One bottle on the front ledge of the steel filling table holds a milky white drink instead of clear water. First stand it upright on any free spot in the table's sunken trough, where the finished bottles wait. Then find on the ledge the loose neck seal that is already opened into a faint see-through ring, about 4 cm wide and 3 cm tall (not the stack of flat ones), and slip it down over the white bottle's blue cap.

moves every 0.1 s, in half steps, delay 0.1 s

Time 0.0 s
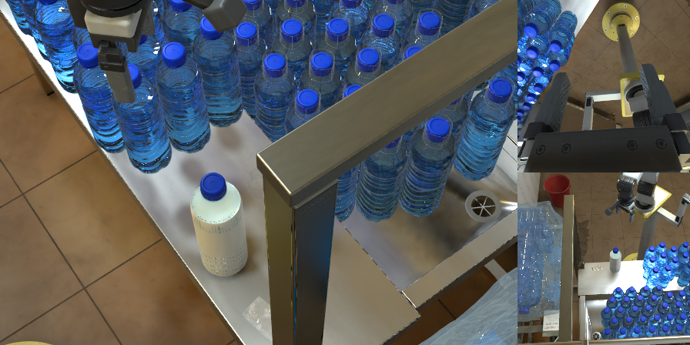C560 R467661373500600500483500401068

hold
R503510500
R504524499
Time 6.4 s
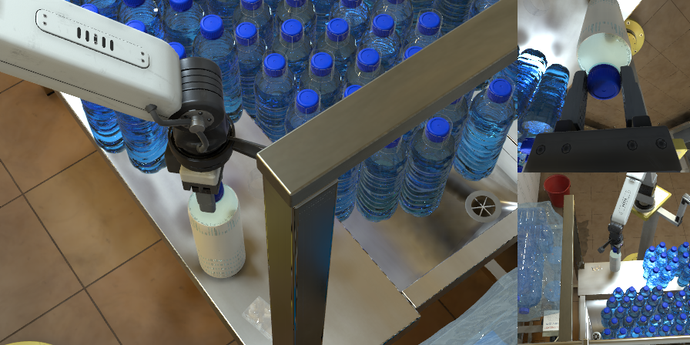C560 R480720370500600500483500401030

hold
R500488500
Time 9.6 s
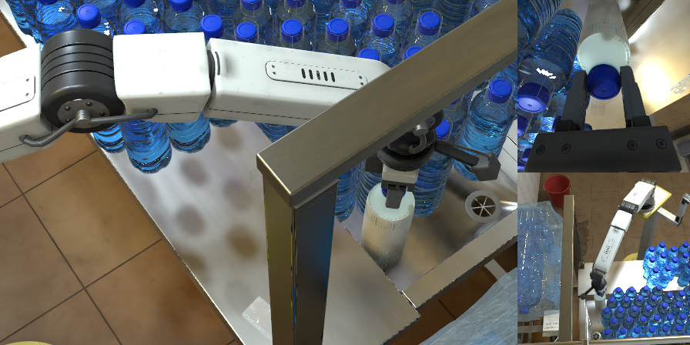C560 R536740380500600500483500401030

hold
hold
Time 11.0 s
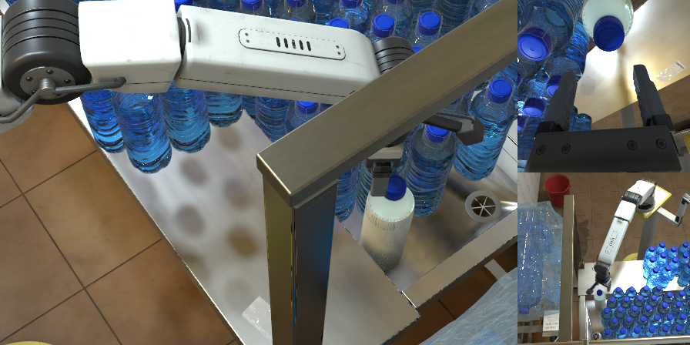C560 R527730383500600500506500400054

R450502517500462500500
R450502517500462500500
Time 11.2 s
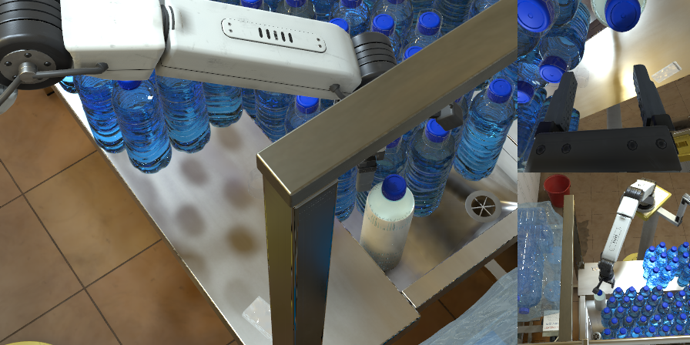C560 R523730385500600500517500401054

R447508520500462500500
R438518522500462500500
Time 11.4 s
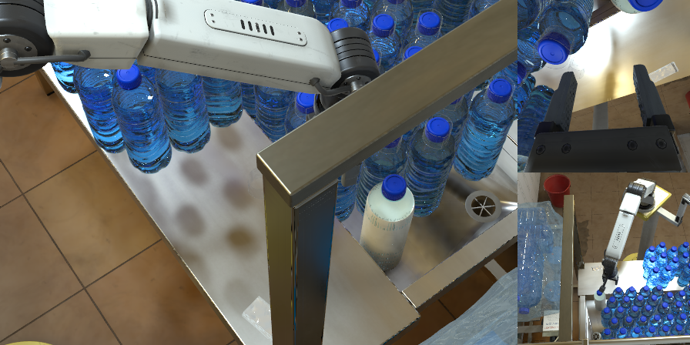C560 R516731387500600500534500406054

R431536523498468501500
R426558526498478501500
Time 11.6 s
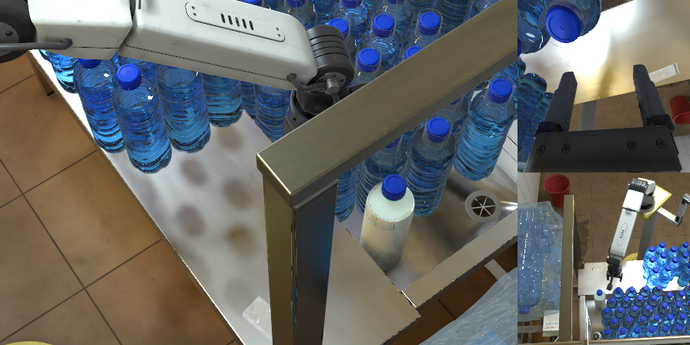C560 R509734390500600500545500411054

R428574525501486502500
R432578524
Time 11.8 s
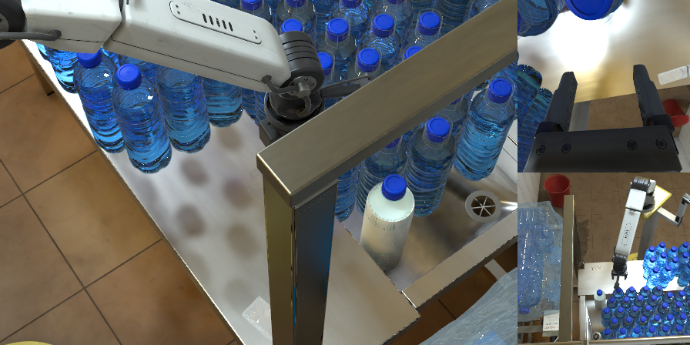C560 R503740392500600500550500413054

R444570520
R460552514
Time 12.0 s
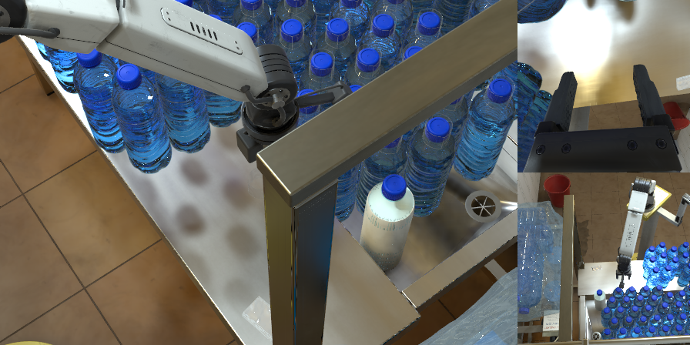C560 R495750395500600500551500414054

R475530507
R490514503
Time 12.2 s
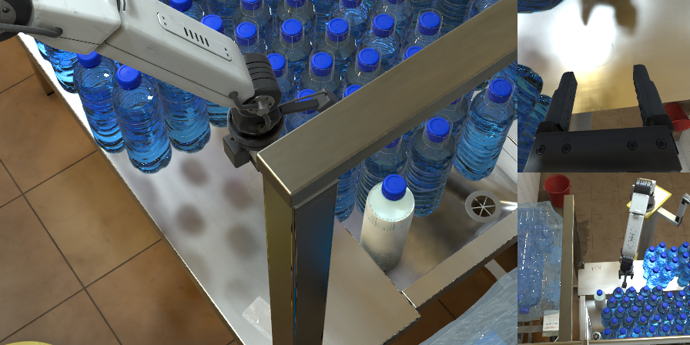C560 R493753395500600500551500414054

hold
hold
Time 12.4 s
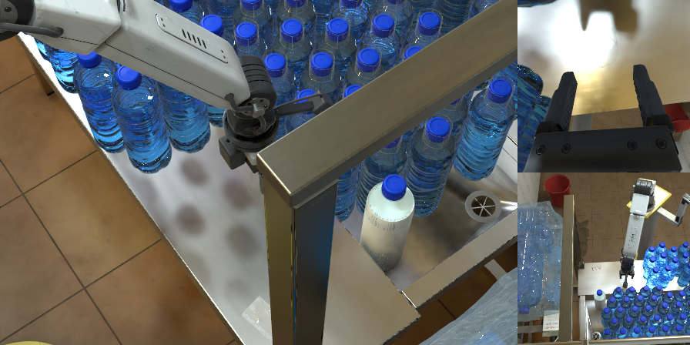C560 R492754396500600500551501414054

R500498500
R501500502500500500493
R505512503
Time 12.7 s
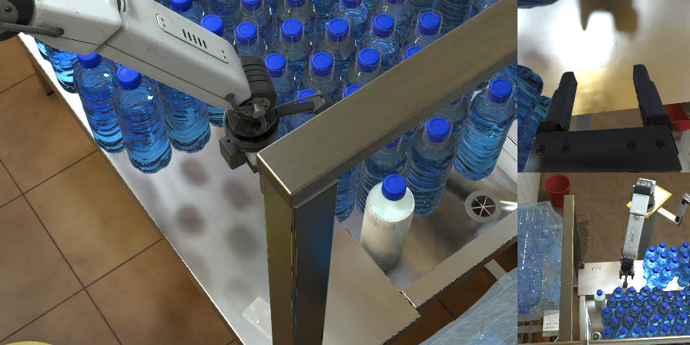C560 R492754396500600500551501414050

R509528505
R509542505
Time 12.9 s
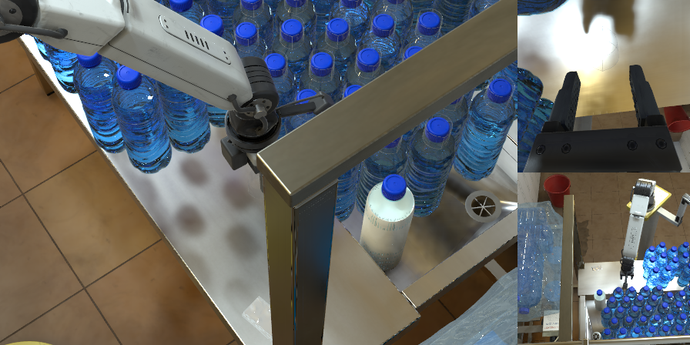C560 R493756396500600500551501414047

R505550503
R503542500
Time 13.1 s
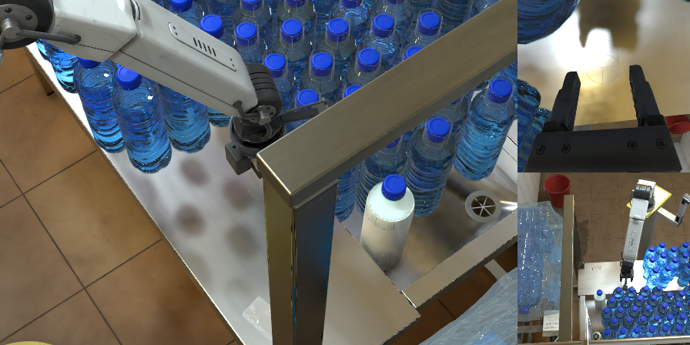C560 R493762397500600500551501414047

R500530500
R500516500
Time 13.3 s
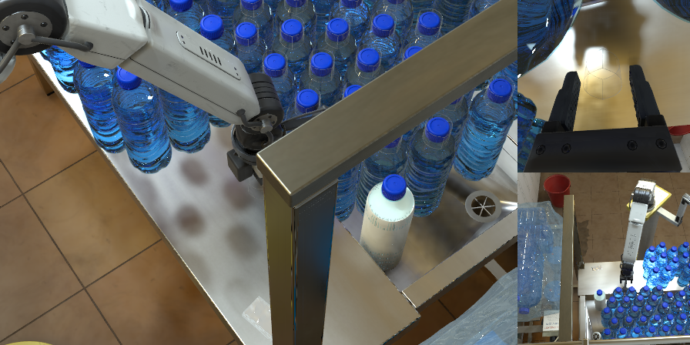C560 R494764397500600500551501414047

hold
hold
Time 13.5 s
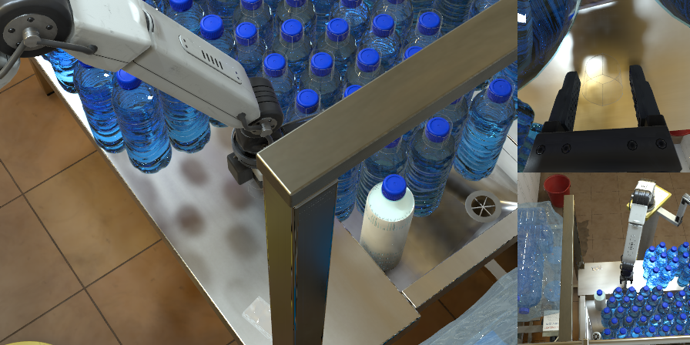C560 R494766397500600500551501414047

hold
R500498500500500500497
hold
